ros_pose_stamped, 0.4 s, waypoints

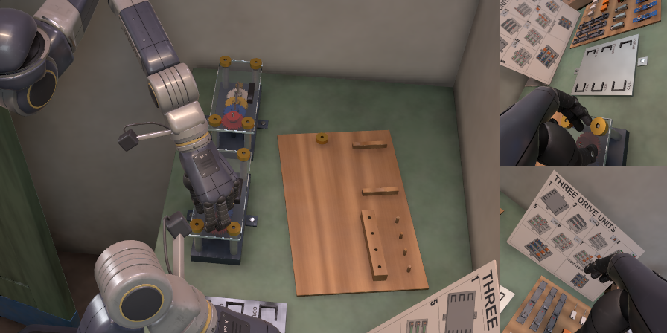R 493 -240 305, 0 0 -100, 100 0 0, 96, tips 15 -12 123, 21 106 124, 4 106 125, -13 107 122, -28 104 102. L 391 128 102, 0 0 -100, -63 78 0, 25, tips 14 -28 124, 24 -68 125, 7 -68 125, -10 -40 66, -21 -39 59. Base. Camera 523 -634 1166, -5 64 -77, 100 9 1
right_pose: {position: {x: 0.4925, y: -0.2396, z: 0.3046}, orientation: {x: -0.707, y: -0.707, z: 0.001, w: 0.002}}
right_gripper: {position: 0.0960}
right_thumb: {thumb_x: 0.0149, thumb_y: -0.0120, thumb_z: 0.1231}
right_index: {index_x: 0.0211, index_y: 0.1056, index_z: 0.1242}
right_middle: {middle_x: 0.0039, middle_y: 0.1063, middle_z: 0.1253}
right_ring: {ring_x: -0.0125, ring_y: 0.1067, ring_z: 0.1216}
right_little: {little_x: -0.0282, little_y: 0.1044, little_z: 0.1022}
left_pose: {position: {x: 0.3907, y: 0.1284, z: 0.1016}, orientation: {x: 0.331, y: -0.943, z: 0.001, w: 0.000}}
left_gripper: {position: 0.0251}
left_thumb: {thumb_x: 0.0144, thumb_y: -0.0276, thumb_z: 0.1243}
left_index: {index_x: 0.0239, index_y: -0.0677, index_z: 0.1251}
left_middle: {middle_x: 0.0065, middle_y: -0.0677, middle_z: 0.1251}
left_ring: {ring_x: -0.0096, ring_y: -0.0399, ring_z: 0.0656}
left_little: {little_x: -0.0211, little_y: -0.0393, little_z: 0.0592}
base: {forward: 0.0000, left: 0.0000, turn_left: 0.000}

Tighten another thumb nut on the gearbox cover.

right_pose: {position: {x: 0.4916, y: -0.2399, z: 0.3050}, orientation: {x: -0.707, y: -0.707, z: 0.000, w: 0.001}}
left_pose: {position: {x: 0.3678, y: 0.1140, z: 0.1021}, orientation: {x: 0.331, y: -0.944, z: 0.000, w: 0.000}}
left_gripper: {position: 0.0267}
left_thumb: {thumb_x: 0.0149, thumb_y: -0.0263, thumb_z: 0.1240}
left_index: {index_x: 0.0236, index_y: -0.0662, index_z: 0.1251}
left_middle: {middle_x: 0.0066, middle_y: -0.0678, middle_z: 0.1251}
left_ring: {ring_x: -0.0096, ring_y: -0.0399, ring_z: 0.0658}
left_little: {little_x: -0.0210, little_y: -0.0398, little_z: 0.0585}
base: {forward: 0.0003, left: 0.0000, turn_left: 0.000}
